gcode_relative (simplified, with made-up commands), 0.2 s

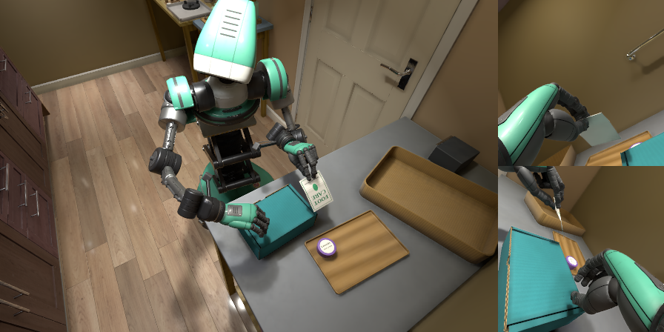R 705 -100 968, 14 37 -92, 34 85 39, 16, tips 15 31 124, 21 62 125, 4 62 125, -12 63 121, -28 65 109. L 631 106 1024, 87 12 -48, -47 -9 -88, 0, tips 15 -42 124, 23 -52 125, 7 -56 125, -10 -43 56, -22 -42 51. Base. Camera 1066 -240 1693, -62 21 -76, 34 94 -2

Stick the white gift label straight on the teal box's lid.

T2 G91 G1 X1.4 Y-47.1 Z-4.9 A0.1 B-0.3 C0.6 S0.0
